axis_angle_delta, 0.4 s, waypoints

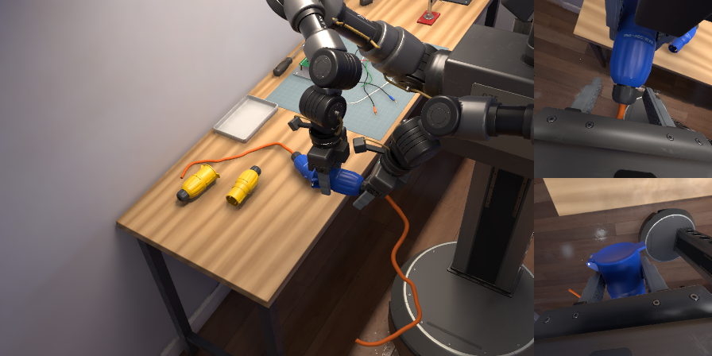R 436 -301 265, 0 7 -100, -99 -11 -1, 52. L 428 -218 264, 5 -47 -88, -99 -12 1, 66. Camera 1199 150 1191, -54 -45 -71, -55 83 -10

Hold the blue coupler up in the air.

right position: 0.0 0.1 0.1; rotation: 0.91 -0.41 -0.03 0.3; gripper: 4.2
left position: -0.1 -0.2 -0.4; rotation: -0.59 -0.80 0.13 0.2
